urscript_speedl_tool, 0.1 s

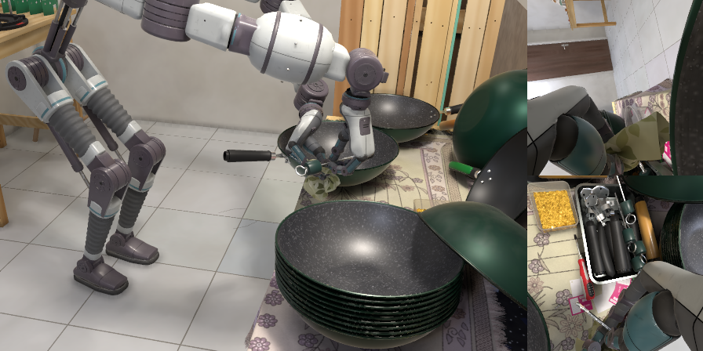R 192 611 1271, -44 76 48, 39 64 -66, 0, tips 22 49 153, 30 67 155, 7 67 154. L 161 656 1291, 54 50 -68, 79 -1 61, 0, tips 17 -46 154, 26 -62 154, 6 -62 155. Base. Camera 1347, 1 46 89, 100 -2 0

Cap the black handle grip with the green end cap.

speedl(in_tool([0.000, 0.000, 0.000, 0.00, 0.00, 0.00]), a=5) # right
rq_move(255) # right
set_thumb([0.000, 0.000, 0.000]) # right
set_index([0.000, 0.000, 0.000]) # right
set_middle([0.000, 0.000, 0.000]) # right
speedl(in_tool([0.000, 0.000, 0.000, 0.00, 0.00, 0.00]), a=5) # left
rq_move(255) # left
set_thumb([0.000, 0.000, 0.000]) # left
set_index([0.000, 0.000, 0.000]) # left
set_middle([0.000, 0.000, 0.000]) # left
set_base([0.000, 0.000, 0.00])
